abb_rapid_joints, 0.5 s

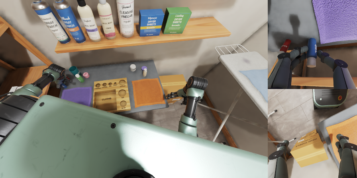R joints 6 0 109 0 -115 -90, 432 -237 92, 0 0 -100, 0 100 0, 126, tips 0 -75 146, 12 74 147, -12 74 147. L joints -12 60 76 32 -72 6, 330 726 57, -8 50 -86, -99 -16 0, 23, tips 0 20 146, 12 -20 146, -12 -20 147. Torso joints 706. Base. Camera 114 19 728, 44 12 -89, 26 -97 0
T_ROB_R: MoveAbsJ [5.9,0.0,109.3,0.0,-115.2,-90.0], vmax, fine, tool0;
T_ROB_R: g_MoveTo 126.1;
T_ROB_R: Set_thumb [0.0,-74.9,145.6];
T_ROB_R: Set_index [11.5,73.6,146.7];
T_ROB_R: Set_middle [-11.5,73.6,146.7];
T_ROB_L: MoveAbsJ [-12.2,60.4,76.0,31.8,-72.0,6.4], vmax, fine, tool0;
T_ROB_L: g_MoveTo 22.7;
T_ROB_L: Set_thumb [0.0,19.9,145.5];
T_ROB_L: Set_index [11.5,-19.5,146.4];
T_ROB_L: Set_middle [-11.5,-20.2,146.6];
Set_torso [706.1];
Set_base [0.0,0.0,0.0];

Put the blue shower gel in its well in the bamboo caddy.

T_ROB_L: g_MoveTo 6.1;
T_ROB_L: Set_thumb [0.0,12.1,142.6];
T_ROB_L: Set_index [11.5,-14.8,144.6];
T_ROB_L: Set_middle [-11.5,-13.5,144.6];
Set_base [0.0,-0.1,0.0];
